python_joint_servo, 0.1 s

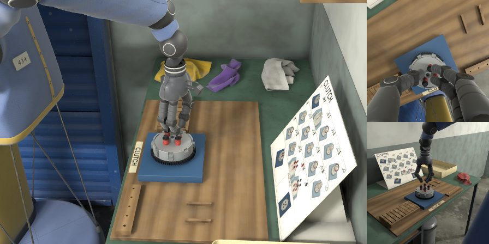R joints 133 25 -130 117 -56 25 -74, 678 -107 950, 1 1 -100, -34 -94 -1, 12, tips 0 -18 177, 15 17 178, -15 17 178. Torso joints 553. Base. Camera 1049 -1318 1805, -23 80 -56, 96 26 -3
arm.servo_j([2.325, 0.436, -2.269, 2.043, -0.973, 0.441, -1.294])
arm.gripper.move(0.012)
arm.move_thumb(0.000, -0.018, 0.177)
arm.move_index(0.015, 0.017, 0.178)
arm.move_middle(-0.015, 0.017, 0.178)
torso.move(0.553)
base.move(0.000, 0.000, 0.000)

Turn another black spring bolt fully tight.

arm.servo_j([2.347, 0.419, -2.308, 2.046, -0.935, 0.452, -1.728])
arm.gripper.move(0.013)
arm.move_thumb(0.000, -0.019, 0.176)
arm.move_middle(-0.015, 0.016, 0.178)
